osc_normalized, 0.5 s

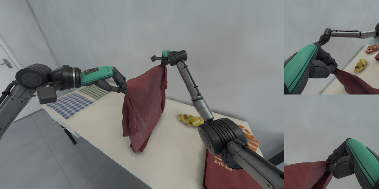R 750 -141 1267, 65 0 -76, 76 1 65, 0, tips 14 34 123, 21 47 125, 3 47 125, -12 47 122, -28 49 109. L 406 72 1261, 30 -52 -80, -40 69 -60, 0, tips 14 -47 123, 23 -51 125, 4 -51 126, -12 -47 122, -27 -49 109. Base. Head 0 32. Camera 102 0 1441, 84 0 -55, 0 -100 0

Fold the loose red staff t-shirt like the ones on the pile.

[-0.003, 0.000, -0.047, 0.000, 0.000, 0.000, 1.00, 0.000, 0.000, 0.000, 0.000, 0.000, 0.000, 0.000, 0.000, 0.000, 0.000, 0.000, 0.000, 0.000, 0.000, 0.000, -0.007, 0.001, -0.055, 0.000, 0.000, 0.000, 1.00, 0.000, 0.000, 0.000, 0.000, 0.000, 0.000, 0.000, 0.000, 0.000, 0.000, 0.000, 0.000, 0.000, 0.000, 0.000, 0.000, 0.000, 0.000, 0.000, 0.000]
